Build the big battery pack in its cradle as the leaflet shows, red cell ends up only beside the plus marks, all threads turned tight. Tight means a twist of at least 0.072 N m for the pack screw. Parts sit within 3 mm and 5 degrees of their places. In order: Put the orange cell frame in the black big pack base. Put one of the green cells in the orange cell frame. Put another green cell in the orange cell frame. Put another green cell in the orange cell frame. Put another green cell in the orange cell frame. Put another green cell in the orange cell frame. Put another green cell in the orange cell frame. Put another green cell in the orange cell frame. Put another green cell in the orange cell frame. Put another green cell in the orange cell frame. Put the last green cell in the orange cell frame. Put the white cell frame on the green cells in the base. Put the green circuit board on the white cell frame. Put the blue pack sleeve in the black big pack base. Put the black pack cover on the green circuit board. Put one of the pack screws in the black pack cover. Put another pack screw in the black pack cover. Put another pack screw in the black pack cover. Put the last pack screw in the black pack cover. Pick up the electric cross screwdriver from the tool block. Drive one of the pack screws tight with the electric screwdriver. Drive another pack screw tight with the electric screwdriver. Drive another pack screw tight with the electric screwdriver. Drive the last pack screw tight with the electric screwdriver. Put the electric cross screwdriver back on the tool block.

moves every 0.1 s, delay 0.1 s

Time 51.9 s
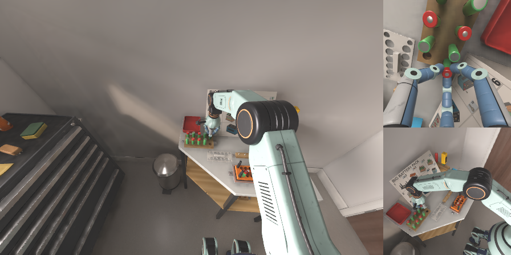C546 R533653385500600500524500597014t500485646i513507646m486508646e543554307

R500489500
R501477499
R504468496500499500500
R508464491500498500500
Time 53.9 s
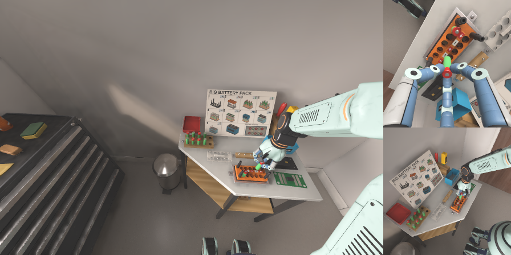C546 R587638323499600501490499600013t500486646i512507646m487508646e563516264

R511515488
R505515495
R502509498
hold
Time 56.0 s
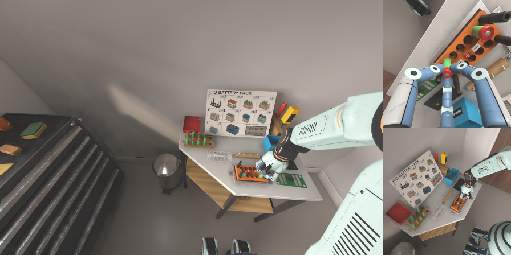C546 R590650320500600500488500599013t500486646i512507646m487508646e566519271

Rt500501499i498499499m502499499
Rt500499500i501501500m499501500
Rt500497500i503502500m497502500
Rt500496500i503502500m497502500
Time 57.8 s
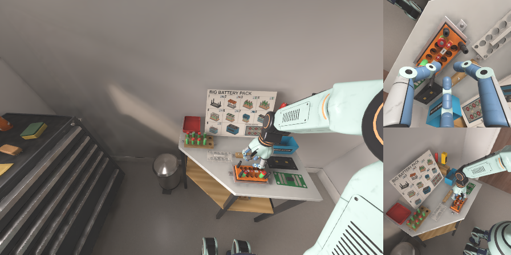C546 R571640334501600499488501599026t500479647i519511647m482510647e559518270

R455500532
R455500532
R456500532
R455500532
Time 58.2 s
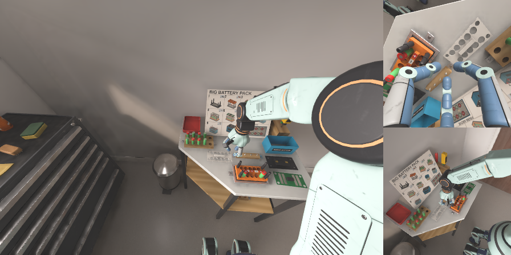C546 R551639348501600499488501599026t500479647i519511647m482510647e553524279

R455500532
R455500532
R455500533
R456500532
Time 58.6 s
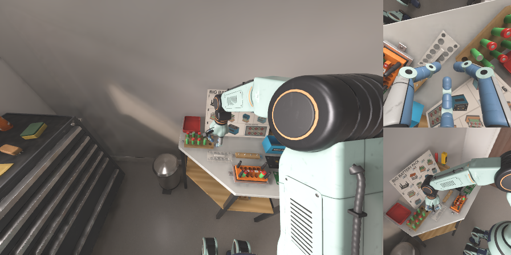C546 R531639363501600499489501599026t500479647i519511647m482510647e544532289

R456500532
R456500532
R455500532
R456501531
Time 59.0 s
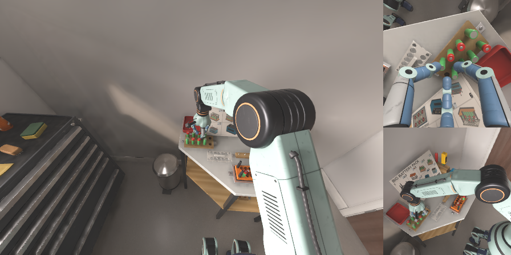C546 R512639377501600499488501599026t500479647i519511647m482510647e535545299

R460506529
R467513524
R480522515
R492528506
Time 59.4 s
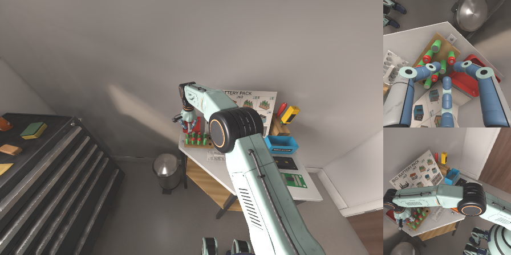C546 R498645387501600499489501599026t500479647i519511647m482510647e526562307

R499526502
R500519500
R500510500
hold
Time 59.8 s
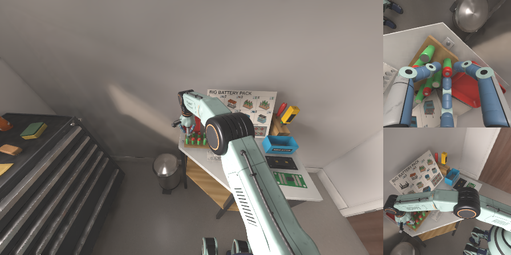C546 R497653387500600500489500599026t500479647i519511647m482510647e525566309

R501500500
Rt500505500i496497500m504498500
hold
Rt500505500i496497500m505498500
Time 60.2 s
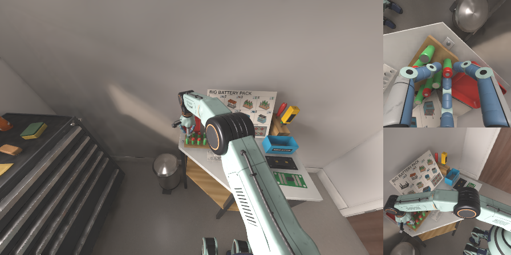C546 R497653387500600500489500599020t500482647i516509647m484509647e526566309

Rt500505500i495497500m505497500
Rt500505500i495498500m505497500
Rt500501499i498499499m502499499
Rt500503497i494497496m506497496
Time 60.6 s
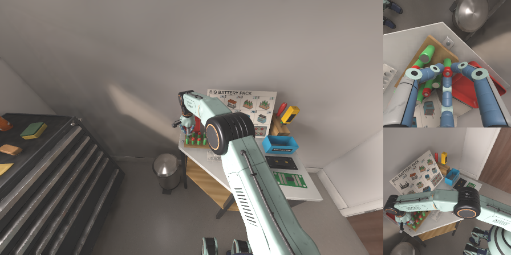C546 R497653387500600500489500599015t500485647i514508648m486508648e526566309

Rt500507496i490494494m510494494
Rt500509496i488494493m512493493
Ri489494494
hold
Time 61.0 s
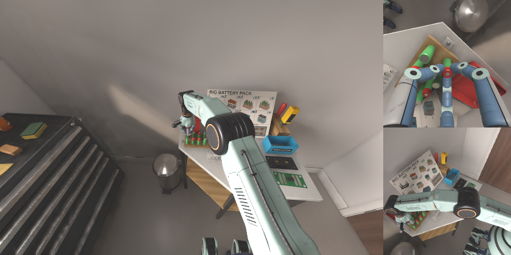C546 R497653387500600500489500599013t500486646i513507646m487507646e526566309

hold
R500488500
R501475499
R504462496
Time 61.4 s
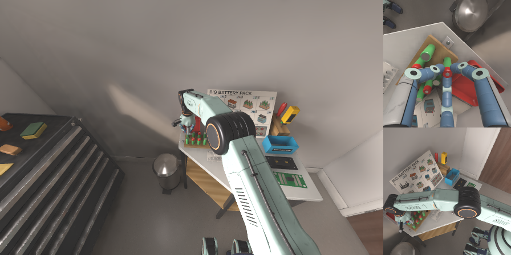C546 R497648387500600500489500599013t500486646i513507646m487507646e526563308

R509456492
R520459484500501500500
R531468476500502500500
R538479470499503500500
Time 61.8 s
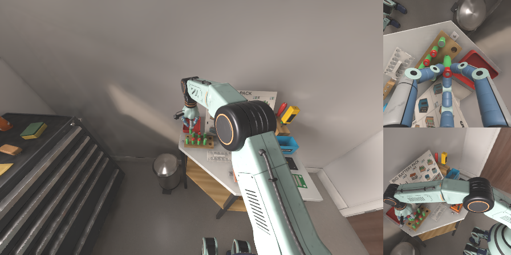C546 R506631380500600501490499599013t500486646i513507646m487507646e532546300

R540488468499503500500
R541492467499503500500
R541494467
R541495466499502499500
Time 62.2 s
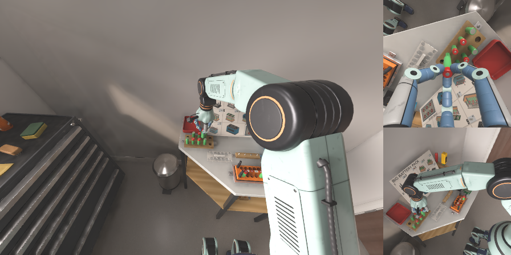C546 R523627366499600500494499600013t500486646i513507646m487507646e542531287

R541496466499503499500
R542497467499503500500
R542498467500503500500
R542498467500503499500
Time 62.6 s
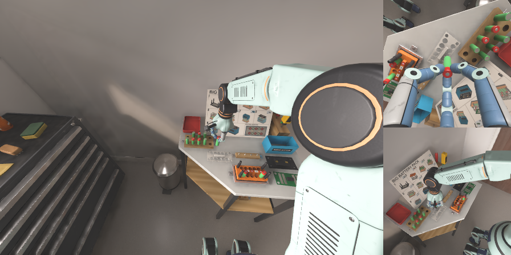C546 R542626351499600501498499600013t500486646i513507646m487507646e550521275

R541499466499502499500
R541500467499502499500
R542501467499503499500
R541503468499503500500
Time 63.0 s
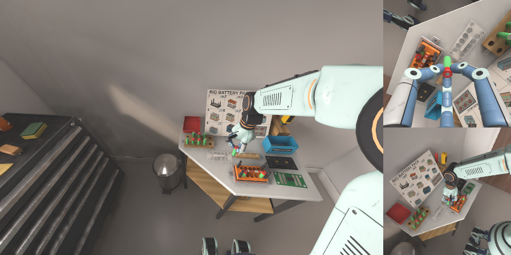C546 R560626336500600501502499600013t500486646i513507646m487507646e555515263

R540507468499502500500
R537515470500502499500
R532523474500502499500
R522528484
